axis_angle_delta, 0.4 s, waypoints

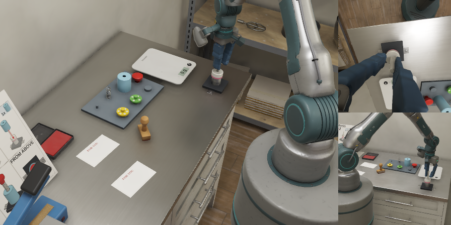R 555 -220 1010, -1 1 -100, 0 100 1, 22. Camera -330 865 1965, 54 -52 -66, -65 -76 7

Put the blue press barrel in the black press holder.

position: 0.2 0.6 4.7; rotation: -0.51 -0.86 0.00 0.4; gripper: 6.1
